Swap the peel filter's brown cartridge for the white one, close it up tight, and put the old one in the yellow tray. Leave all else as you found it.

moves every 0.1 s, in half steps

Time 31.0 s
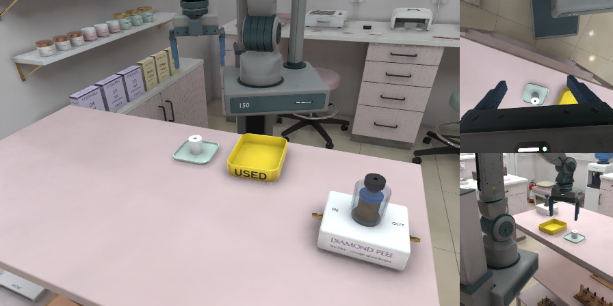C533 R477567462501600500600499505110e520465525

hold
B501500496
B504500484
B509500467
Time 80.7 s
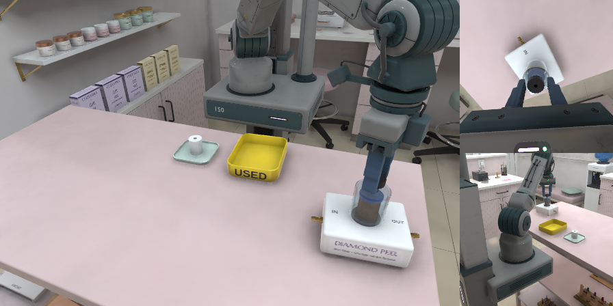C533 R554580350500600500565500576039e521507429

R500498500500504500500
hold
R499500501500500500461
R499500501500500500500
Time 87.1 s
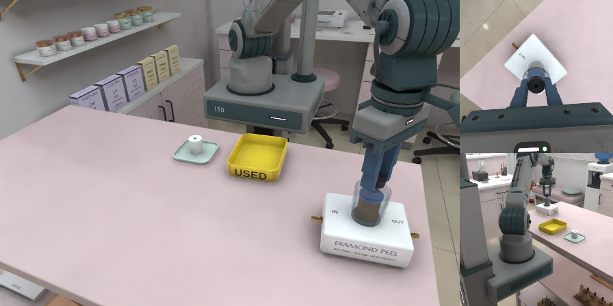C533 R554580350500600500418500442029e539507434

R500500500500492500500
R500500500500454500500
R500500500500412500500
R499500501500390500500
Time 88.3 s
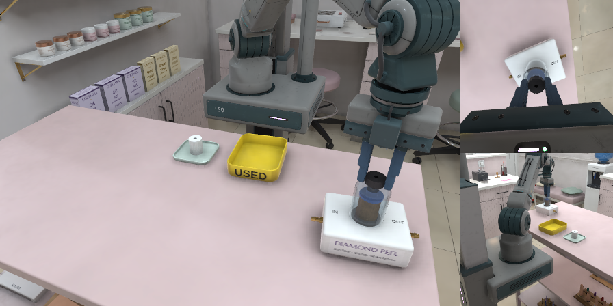C533 R554580350500600500589500455029e528506432

R499500499500384500500
R500500500500384500500
R500500500500384500500
R500500500500384500500
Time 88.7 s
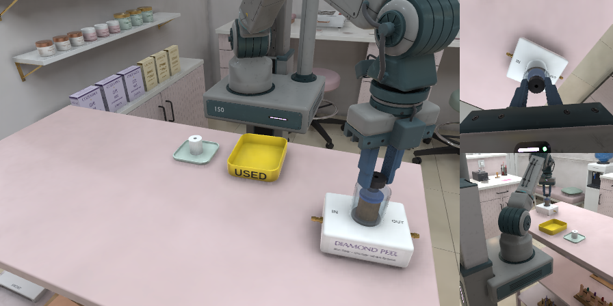C533 R554580350500600500594500535029e523506430

R500500500500384500500
R500500500500384500500
R500500500499384499500
R500498500499384499500
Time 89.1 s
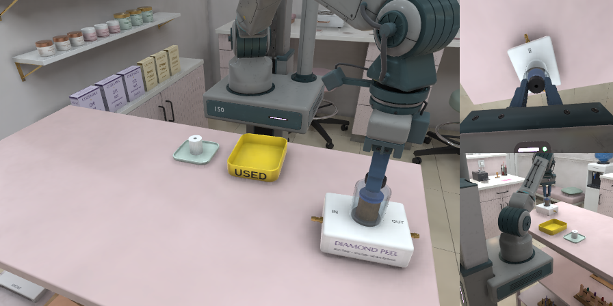C533 R554580350500600500538500593029e519508429

R500498500500384500500
R500498500500384500500
R500498500500384500500
R500496500499384499500
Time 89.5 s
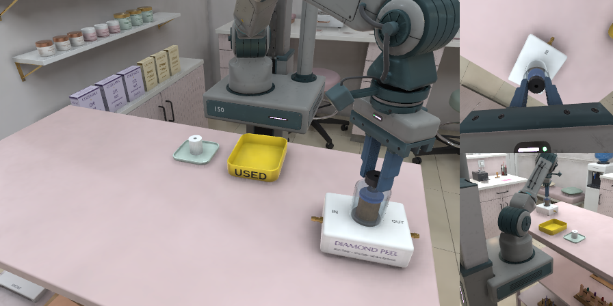C533 R554579350500600500457500590029e516510427

R500498500499384499500
R500498500500384500500
R500498500500384500500
R501498501499384499500e476514492
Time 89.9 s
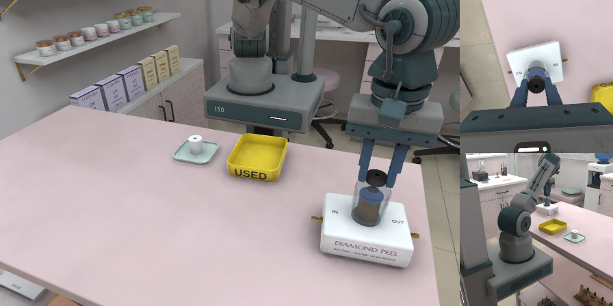C533 R555579350500600501405500530029e512512426

R499498501499392499500
R500498500499430499500
R500498500500472500500
hold
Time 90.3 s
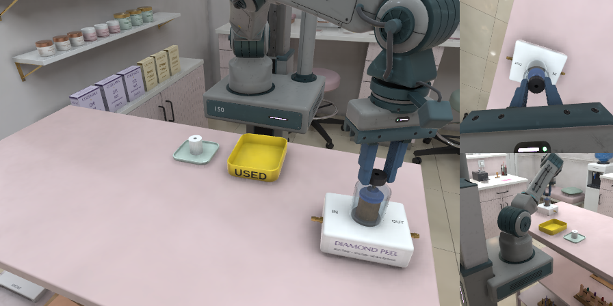C533 R554579350500600500401500489029e509514425

R500500500
R500500500500500500514
R500500500500500500510
hold
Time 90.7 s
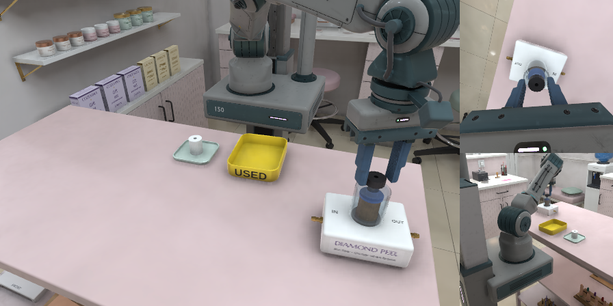C533 R554579350500600500401500489039e509514425

hold
R500500500500508500500
R500500500500546500500
R500500500500588500500
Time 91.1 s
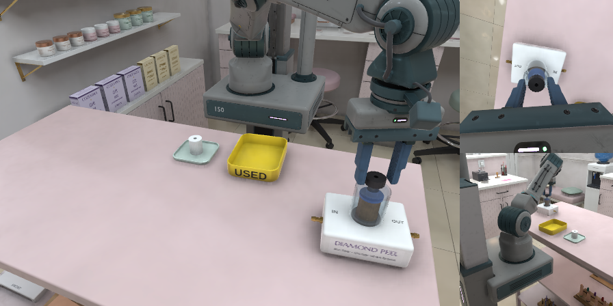C533 R554579350500600500400500509039e510513425

R500500500500610500500
R501500501500616500500
R500500503501616501500
R499500501501616501500
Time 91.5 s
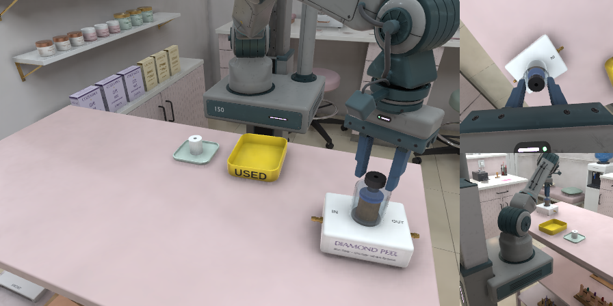C533 R554579350500600500439500579039e514510427

R500500500500616500500
R500500500500616500500
R500500500500616500500
R499500499500616500500
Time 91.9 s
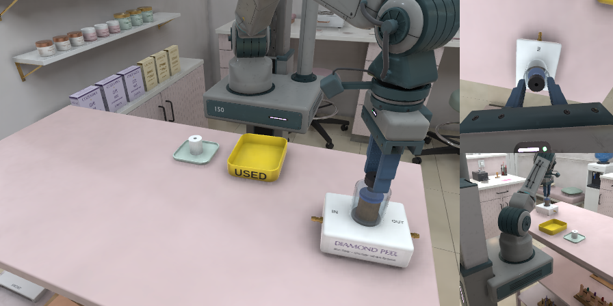C533 R554579350500600500517500599039e518508428

R499500501500616500500
R499500501500616500500
R500500500500616500500e514496504
R500500500501616499500
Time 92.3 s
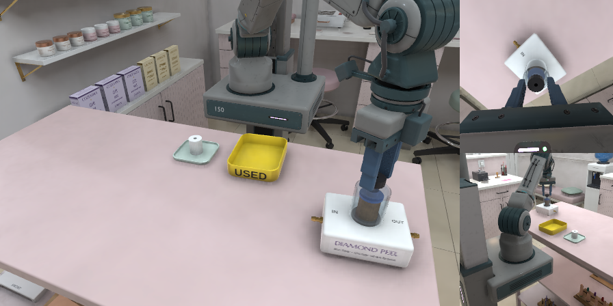C533 R554579350500600500584500555039e522506430

R497500500501616499500
R500500500500616500500
R501500501500616500500
R500502500500616500500
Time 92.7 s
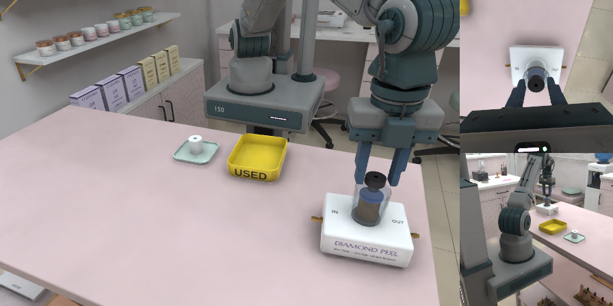C533 R554579350500600500597500475039e526506431

R497500500500616500500
R500500500500616500500
R500500500500616500500
R500500500500616500500
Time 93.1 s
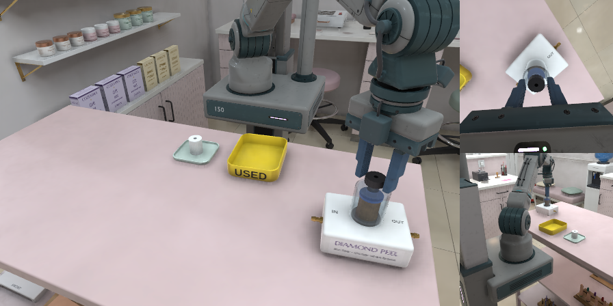C533 R554579350500600500547500412039e530505432

R500500500500616500500
R500500500500616500500
R500500500500616500500
R500502500500616500500
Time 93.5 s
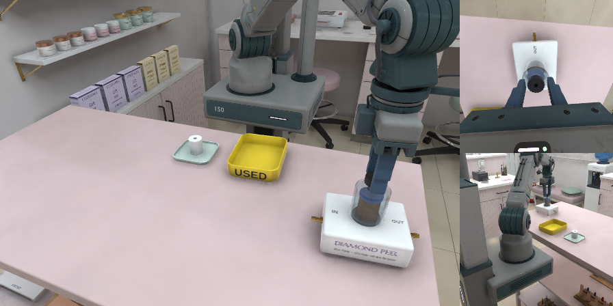C533 R554579350500600500467500405039e535506433

R499502501500616500500
R500500500500608500500
R500500500500570500500
hold
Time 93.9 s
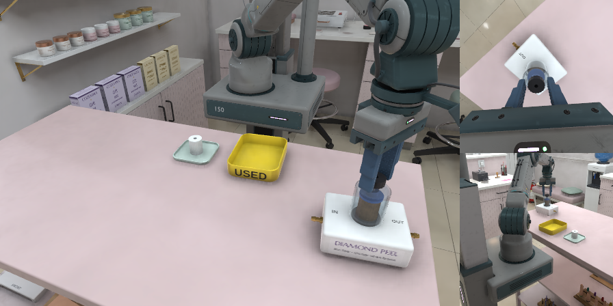C533 R554579349500600500419500442039e539506434

hold
hold
R500498500500500500461
hold
hold
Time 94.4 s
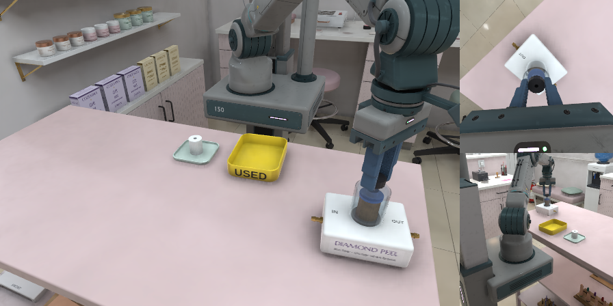C533 R554579350500600500418500442029e539507434

hold
R499500501500476500500
R499500501500432500500
R500500500500396500500
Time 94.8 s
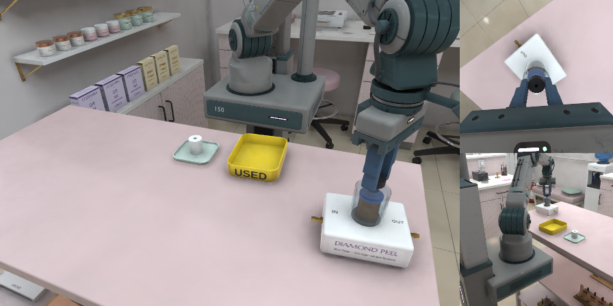C533 R554579350500600500431500427029e538506434

R500500500500384500500
R500500500500382500500
R499500501500380500500
R500500500500380500500
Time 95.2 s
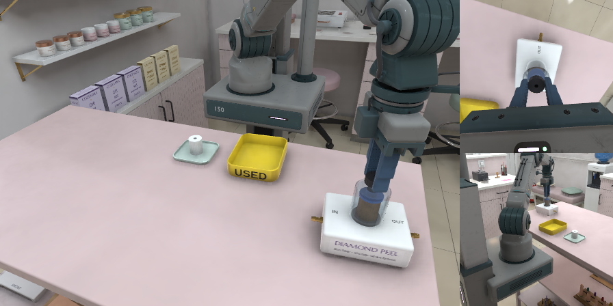C533 R554579350500600500507500400029e534505433

R500500500500382500500
R500500500500382500500
R500500500500382500500
R500498500501382499500
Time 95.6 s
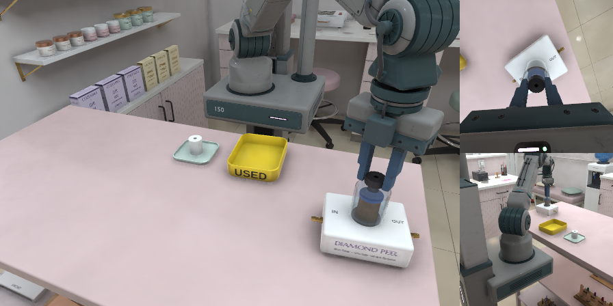C533 R554579350500600500577500437030e529505432

R500498500501380499500
R500500500500380500500
R499500501500382500500
R500500503500382500500e471506491
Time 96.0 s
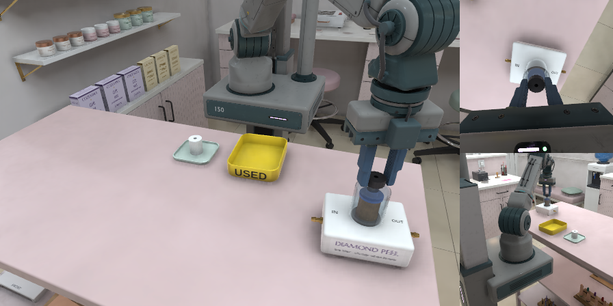C533 R554579350500600500599500514030e525506431

R500500500500382500500
R500500500499382499500
R500500500500380500500
R500498500500380500500
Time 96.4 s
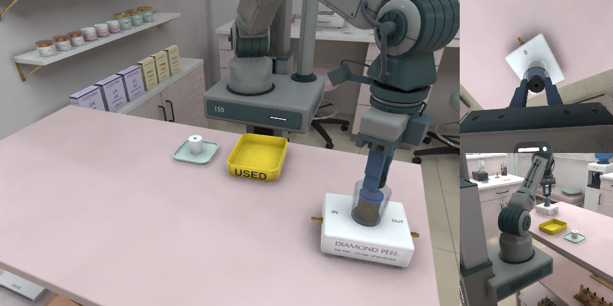C533 R554580350500600500556500583029e520508429

R500498500500382500500
R500498500500382500500
R499498501500382500500
R500496500499382499500
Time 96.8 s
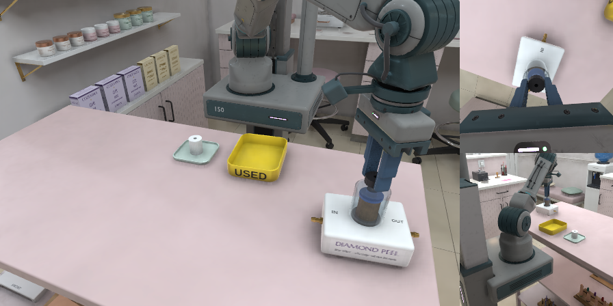C533 R554579350499600500478500598030e516509428

R500496500499382499500
R500496500500382500500
R500496500500382500500
R500496500499380499500
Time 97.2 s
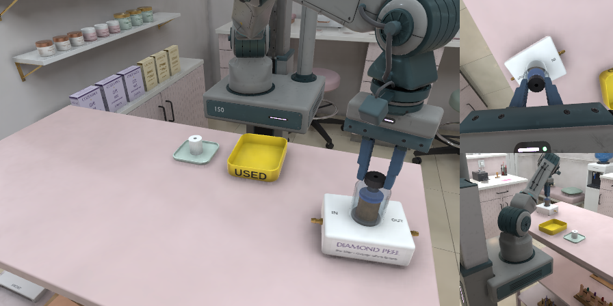C533 R554579350499600501414499550030e512512426

R500494500499380499500
R500496500499406499500
R500496500499450499500
hold
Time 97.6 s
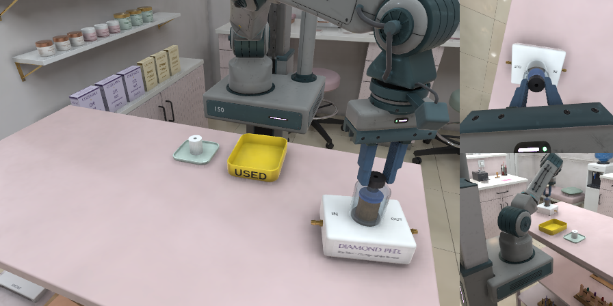C533 R554579350500600500400500490029e510513425

hold
R500496500500498500515
R500498500500498500510
hold
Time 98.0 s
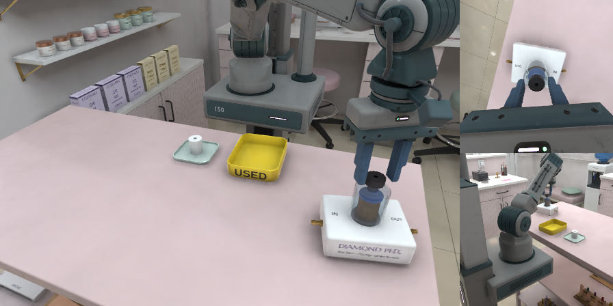C533 R555578350500600500401500489039e510513425

hold
R499500501500508500500
R499500501500546500500
R500500500501588501500e508496503
